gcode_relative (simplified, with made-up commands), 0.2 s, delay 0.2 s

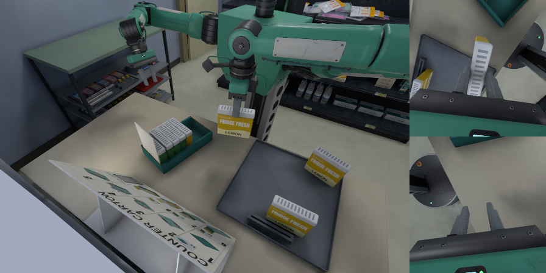R 455 -282 159, 4 34 -94, 100 -7 1, 34. L 447 176 234, -1 0 -100, -88 -48 1, 28. Base. Camera 875 440 617, -51 -48 -71, -68 73 -1

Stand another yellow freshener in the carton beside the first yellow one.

T1 G91 G1 X0.0 Y-0.3 Z-0.1
T2 G91 G1 X10.4 Y-49.6 Z-15.5 A0.3 B-0.1 C-8.2 S18.6
